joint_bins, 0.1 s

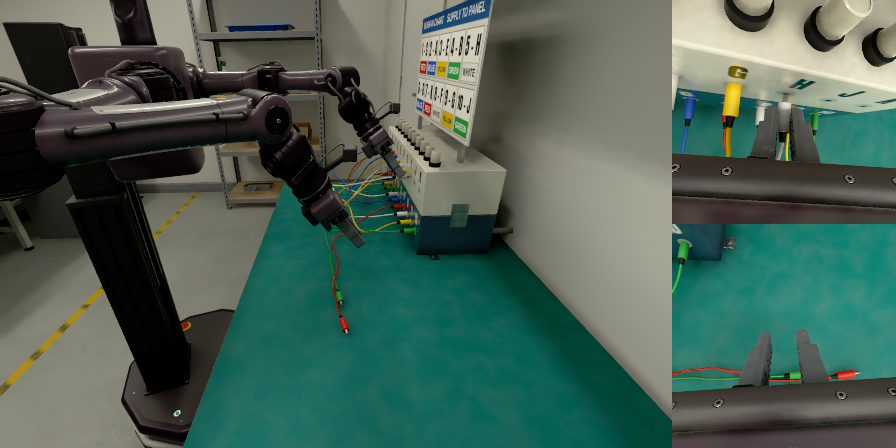R joints 92 111 -94 136 -58 -21 118, 402 -415 140, 57 -10 -82, -18 -98 0, 23. L joints 89 -2 -87 63 -55 -15 136, 621 -189 170, 45 -43 -78, -31 -90 31, 11. Torso joints 637. Base. Camera 189 -916 449, 29 84 -46, 94 -34 -2

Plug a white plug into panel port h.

128 128 128 128 128 128 128 54 128 125 128 122 129 130 125 1 128 128 128 128
